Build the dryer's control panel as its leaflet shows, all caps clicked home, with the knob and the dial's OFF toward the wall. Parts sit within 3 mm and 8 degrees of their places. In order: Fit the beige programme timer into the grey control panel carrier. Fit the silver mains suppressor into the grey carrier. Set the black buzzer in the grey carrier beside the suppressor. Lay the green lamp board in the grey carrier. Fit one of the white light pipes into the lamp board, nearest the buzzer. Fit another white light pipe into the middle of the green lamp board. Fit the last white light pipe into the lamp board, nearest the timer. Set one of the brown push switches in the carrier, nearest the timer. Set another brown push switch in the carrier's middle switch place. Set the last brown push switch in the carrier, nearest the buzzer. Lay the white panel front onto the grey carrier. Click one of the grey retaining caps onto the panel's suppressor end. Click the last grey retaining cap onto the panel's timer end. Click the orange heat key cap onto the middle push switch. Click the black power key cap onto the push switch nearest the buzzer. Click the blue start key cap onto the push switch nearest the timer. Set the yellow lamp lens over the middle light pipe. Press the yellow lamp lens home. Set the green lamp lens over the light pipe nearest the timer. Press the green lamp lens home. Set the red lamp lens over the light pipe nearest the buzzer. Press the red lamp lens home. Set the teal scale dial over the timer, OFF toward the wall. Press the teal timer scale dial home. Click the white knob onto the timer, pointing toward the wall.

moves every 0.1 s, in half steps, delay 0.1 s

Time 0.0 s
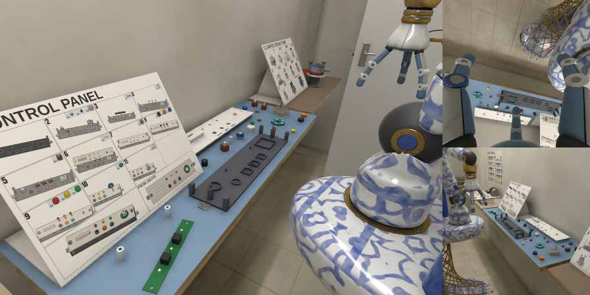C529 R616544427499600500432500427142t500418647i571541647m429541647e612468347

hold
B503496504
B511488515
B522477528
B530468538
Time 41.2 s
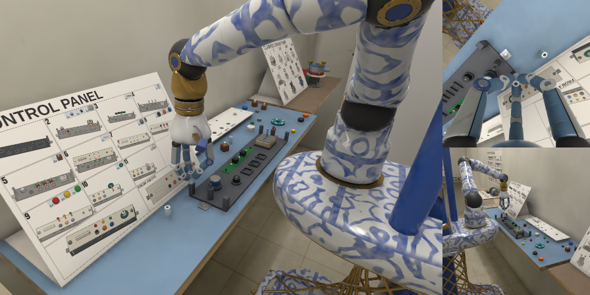C529 R490587382499600498401500515008t500488646i510506646m490506646e551490341

R573500607501486499500e500462547
R573502607501486499500e494466552
R569512600503488497500m508494495e487472553
R565524593503492497500e478480556
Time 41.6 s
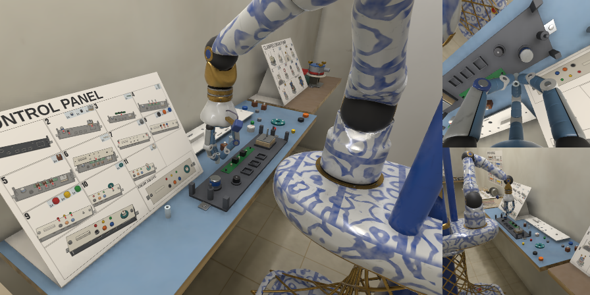C529 R503587402499600498400499505008t500488646i510506646m490506646e550484350

R544536565503494500500e469494543
R524542535
R511528515
R501508504501500499500t500508496i492493495
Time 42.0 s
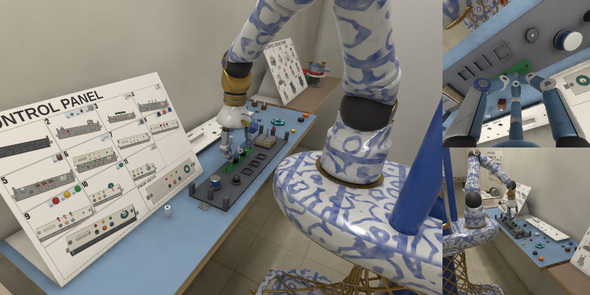C529 R511595414499600498400499502008t500488646i510506646m489506646e544481360

R500500500
R500500500
hold
R500504500
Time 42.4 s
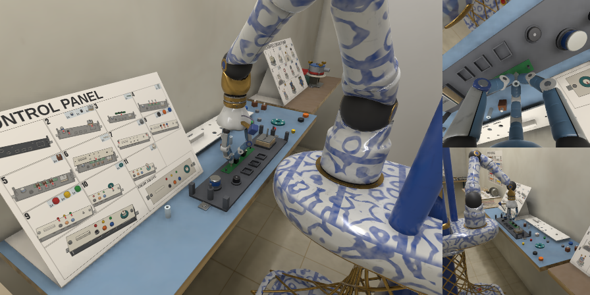C529 R511595414500600499400500501008t500488646i510505646m490506646e543482361

R500508500
R500508500
R500506500
R500506500
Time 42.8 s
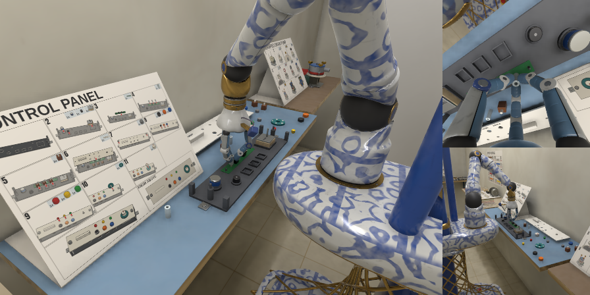C529 R511597414500600499400500501008t500488646i510505646m490506646e542482361

R500506500
R501506501
R501506501
R500504500
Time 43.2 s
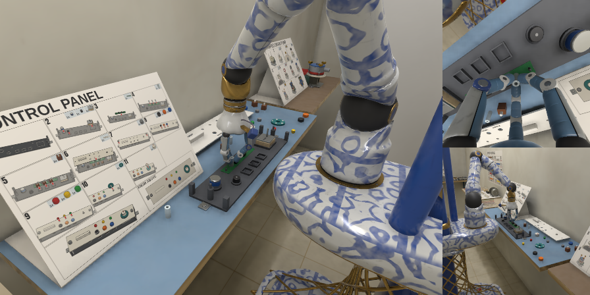C529 R511598415500600499400500501008t500488646i510505646m490506646e541483361

hold
hold
Rt500504498i496497498m504498498
Rt500501500i499500500m501500500
Rt500499500i501500500m499500500
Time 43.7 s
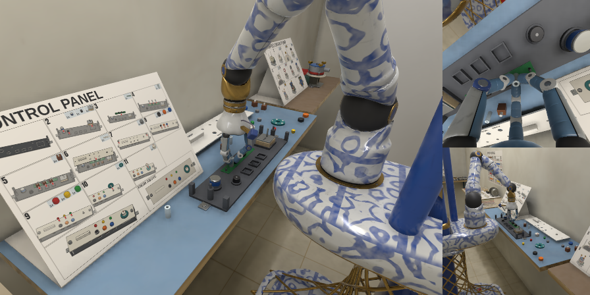C529 R511599415500600499400500501008t500488646i510505646m489506646e541483362

Rt500498500i501500500m499500500
Rt500498500i502501500m498501500
Rt500497500i503501500m498501500
Rt500497500i503502500m497502500
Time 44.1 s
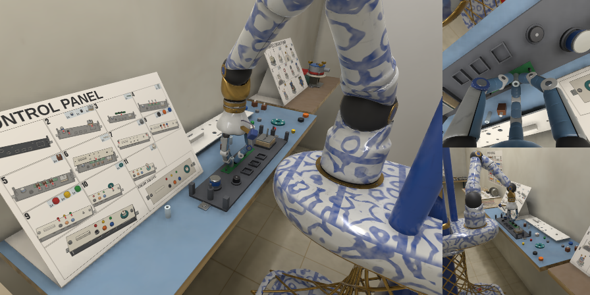C529 R511599414500600499400500501013t500485646i512507646m487507646e541483362

Rt500497500i503502500
Rt500498500m498502500
hold
R499484499t500497500i503502500m497502500
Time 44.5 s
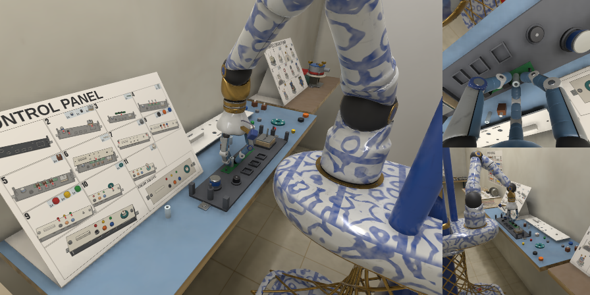C529 R511599414500600499400500501019t500482646i515508646m485509646e541483362

R493456493500502500500
R476446468500508500500e540496463
R449458430500514500500e531516439
R430476404500520500500e518532428
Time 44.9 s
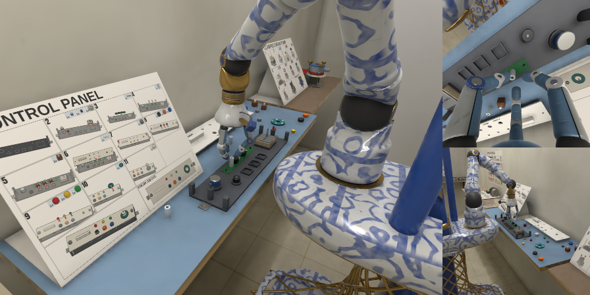C529 R509591411499600499400500504025t500479646i518510646m482510646e547481358

R423490397500526500500e505542432
R420498394500530500500e498546439
R420502394499530501500e495548447
R422504392499528501500e490550454
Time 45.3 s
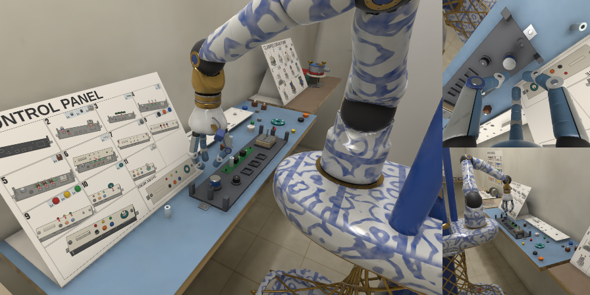C529 R491588386500600500403500526026t500479646i518510646m482511646e549493339

R423508394497524500500e484550463
R437520411496520501500e480546472
R457536439497514503500
R477534469
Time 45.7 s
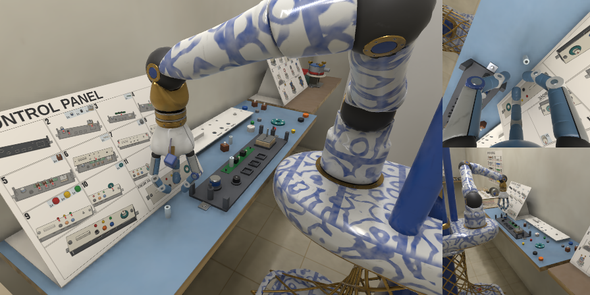C529 R478590367501600500409501541026t500479646i518510646m482511646e546502333

R490518490499502501500
hold
hold
hold
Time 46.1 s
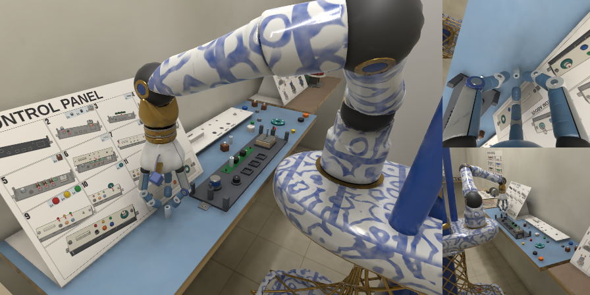C529 R475595363501600499410501543026t500479646i518510646m482511646e544505332

R500512500499490501500t500501500i499500500m501499500
R501524499499482501500t500505498i495497498m505497498
R500526500500488500500t500501500i499500500m500499500
R500522500t500503499i496498499m503498499
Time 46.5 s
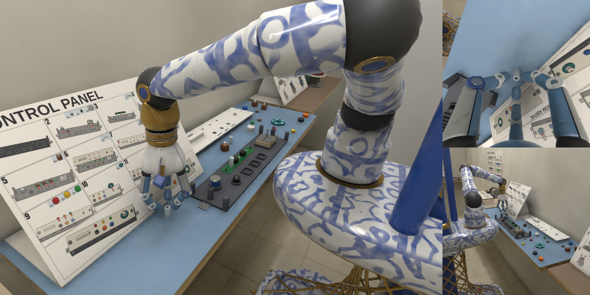C529 R475597363500600498407501537023t500481646i517510646m483510646e543505332

R500514500t500499501i501501501m499501501
Rt500501500i498499500m502499500
Rt500499501i502501501m499501501
Rt500501501i499499501m501500501
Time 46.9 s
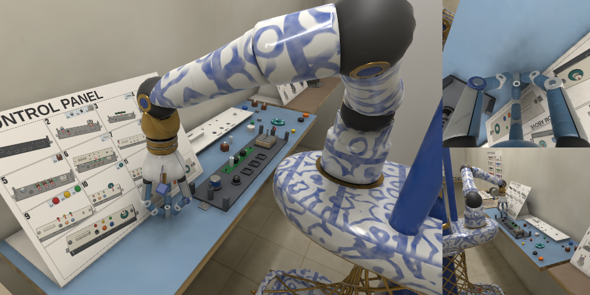C529 R475601363500600499407501536020t500482646i515509646m485509646e542506332

Rt500504501i497498501m503499501
Rt500505500m504498500
Rt500506500i495497500m504497500
Rt500505500i495497500m504497500
Rt500501499i498499499m501499499
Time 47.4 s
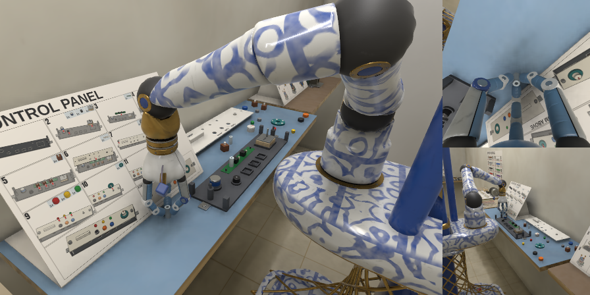C529 R475601363500600499407500536012t500487647i512507647m488507647e542506332

Rt500504497i495497496m505497497
Rt500507496i491495494m509495495
Rt500509496i489494494m511494494
Rt500508496
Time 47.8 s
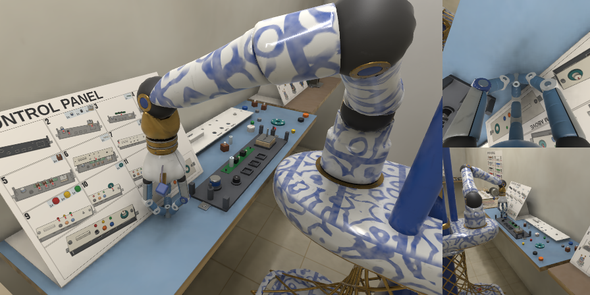C529 R475601363500600499407500536009t500488646i510506646m489506646e542506332

hold
hold
R501474501500496500500e508492500
R505450509500488500500e517476506
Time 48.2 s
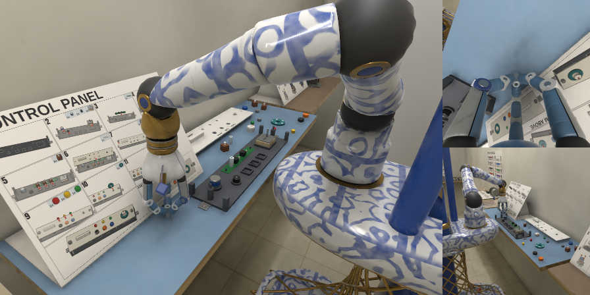C529 R475601363500600499407500536008t500489646i510506646m489506646e542506332

R526440533500476500500e522454521
R545442560500464500500e527440532
R558462580500452500500e524438543
R565484593501442499500e516442553
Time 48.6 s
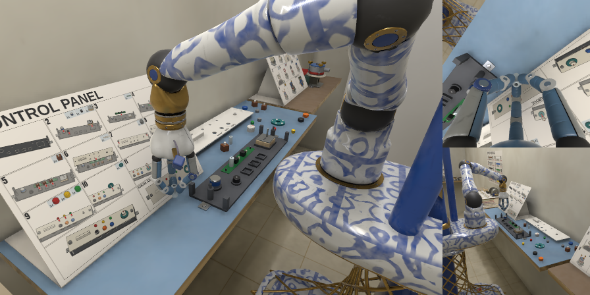C529 R481588372499600498401499514008t500489646i510506646m489507646e549493339

R567496596501436499500e512444560
R570498596501434499500e512446566
R571500597503432497500e511446574
R569500597503432497500e511452577
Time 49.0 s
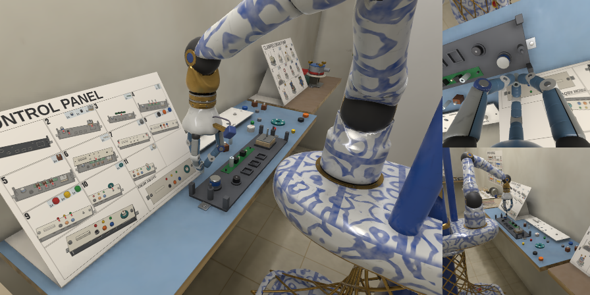C529 R494587391499600498404498472008t500489646i510506646m489507646e551484350

R569500597501436499500e513458578
R570504596501440499500e514464580
R567514593503446500500e506474577
R561524583503456500500e492486565
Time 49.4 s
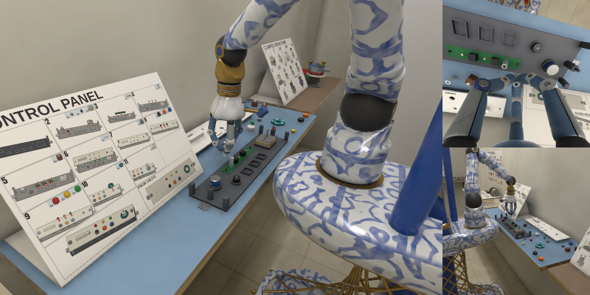C529 R508587412499600498429498430008t500489646i510506646m489507646e554474369

R540536555503470497500e474502543
R522542529503482497500e465512524
R508528512
hold
